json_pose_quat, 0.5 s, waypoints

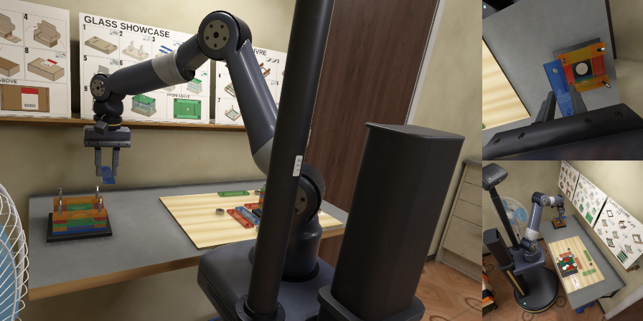R 466 317 159, 0 0 -100, 7 100 0, 29. Base. Camera -428 488 463, 80 -54 -26, -52 -84 14
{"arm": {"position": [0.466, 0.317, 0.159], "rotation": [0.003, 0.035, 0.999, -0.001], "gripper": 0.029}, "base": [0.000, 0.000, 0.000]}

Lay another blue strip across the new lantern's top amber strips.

{"arm": {"position": [0.470, 0.419, 0.129], "rotation": [0.001, 0.039, 0.999, 0.002], "gripper": 0.019}}
